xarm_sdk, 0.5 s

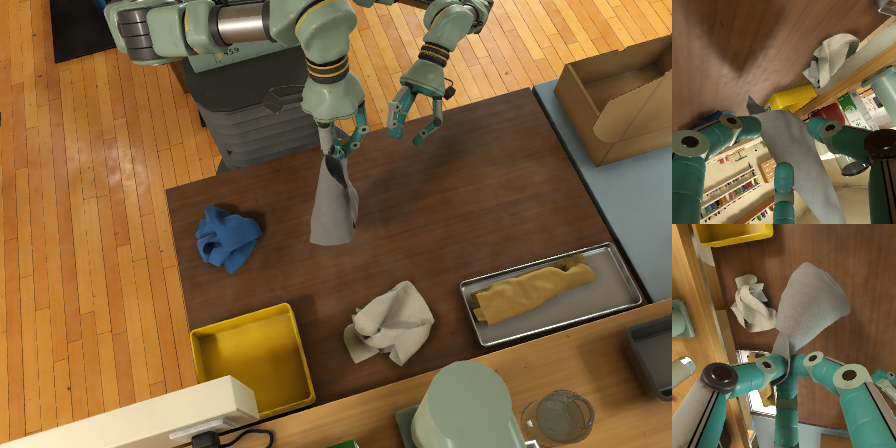R 519 100 1176, 27 -3 -96, -78 58 -24, 0, tips 0 -6 145, 7 8 146, -5 6 145. L 395 258 972, 63 -58 -51, 68 74 0, 44, tips 0 30 146, 26 -15 147, -26 -15 146. Base. Camera 1003 17 1953, -42 5 -91, 27 96 -7
right.set_servo_cartesian([519.3, 99.7, 1176.4, -166.0, 7.5, -124.9])
right.set_gripper_position(0)
right.move_thumb(0.0, -5.8, 145.1)
right.move_index(7.2, 7.5, 146.2)
right.move_middle(-5.0, 6.1, 145.1)
left.set_servo_cartesian([395.1, 258.0, 971.5, 179.8, 59.2, 137.2])
left.set_gripper_position(261)
left.move_thumb(0.0, 29.9, 146.4)
left.move_index(25.5, -14.8, 146.8)
left.move_middle(-26.0, -14.9, 146.4)
base.move(0.0, 0.0, 0.0)

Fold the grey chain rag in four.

right.set_servo_cartesian([517.7, 99.4, 1176.1, -166.0, 7.5, -124.8])
right.move_thumb(0.0, 4.4, 139.2)
right.move_index(2.7, 0.9, 142.4)
right.move_middle(-1.9, 1.0, 142.6)
left.set_gripper_position(262)
left.move_thumb(0.0, 29.5, 146.4)
left.move_index(25.6, -14.9, 146.7)
left.move_middle(-26.4, -15.4, 146.4)
base.move(0.0, -0.1, 0.0)
